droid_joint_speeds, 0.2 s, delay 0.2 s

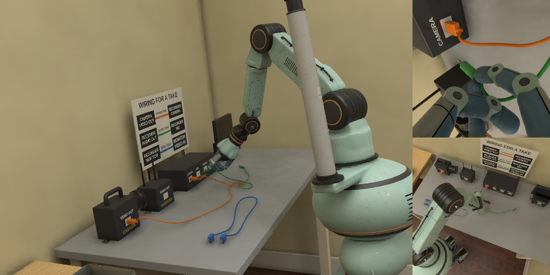R joints 3 35 119 122 32 72, 543 81 97, 56 42 -72, -83 31 -46, 15, tips 0 28 101, 8 -4 143, -9 -2 144. Torso joints 280. Base. Camera -786 1227 587, 75 -64 -20, -66 -74 -12

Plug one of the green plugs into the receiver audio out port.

[-0.32, 0.05, 0.10, 0.18, 0.29, 0.07, 0.92, 0.000, 0.000, 0.000, 0.000, 0.000, 0.000, 0.000, 0.000, 0.000, 0.000, 0.000, 0.000, 0.00]
